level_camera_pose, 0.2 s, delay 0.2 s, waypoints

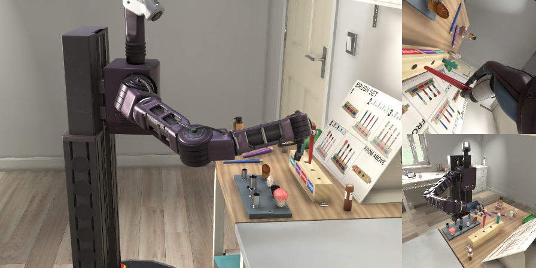R 330 456 1383, 78 31 54, -56 -1 83, 4, tips 13 27 105, 13 51 106, 5 37 56, -8 35 50, -18 34 45. Base. Camera 637, 0 32 95, 100 -1 0
R583614596578531554444499583004t500500500i500500500m500500500r500500500l500500500 B500500500

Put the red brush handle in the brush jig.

R584615594580526555444500583000t500506498i501494498m500500501r500499501
